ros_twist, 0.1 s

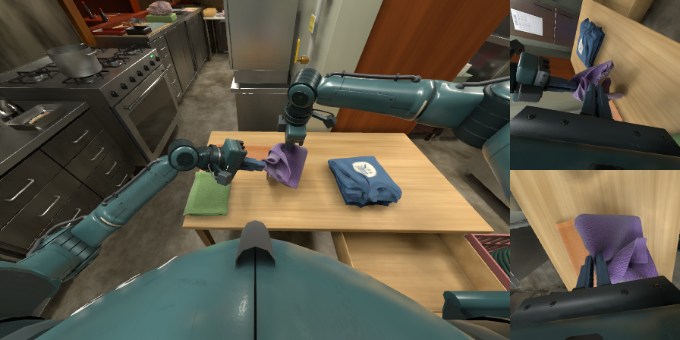R 536 -109 988, 26 -1 -96, -96 5 -26, 7. L 444 -12 984, 27 -84 -47, -15 45 -88, 3. Base. Head 0 49. Camera 108 0 1349, 66 0 -75, 0 -100 0

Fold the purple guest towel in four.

right_twist: {linear: {x: -0.065, y: 0.000, z: -0.048}, angular: {x: 0.00, y: -0.06, z: 0.04}}
right_gripper: {position: 0.004}
left_twist: {linear: {x: -0.058, y: 0.004, z: -0.039}, angular: {x: 0.00, y: 0.00, z: 0.00}}
left_gripper: {position: 0.000}
cmd_vel: {linear: {x: 0.000, y: 0.000}, angular: {z: 0.00}}
head: {pan: 0.00, tilt: 0.00}
